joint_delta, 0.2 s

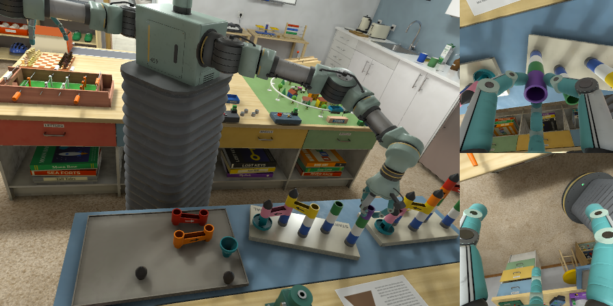R joints 96 24 74 115 35 124 -95, 164 -589 367, 0 0 -100, 0 100 0, 142, tips 0 -82 147, 71 41 147, -71 41 147. L joints 91 113 -112 55 -103 85 -111, 40 807 180, 0 1 -100, 89 -45 -1, 26, tips 0 20 145, 18 -11 145, -19 -11 145. Torso joints 442. Base. Camera 906 669 777, -76 -33 -55, -50 85 17

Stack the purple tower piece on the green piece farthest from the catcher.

R500503500495500501502500 L500507505516492501510503t500503500i502499500m498499500 T499 B500500500
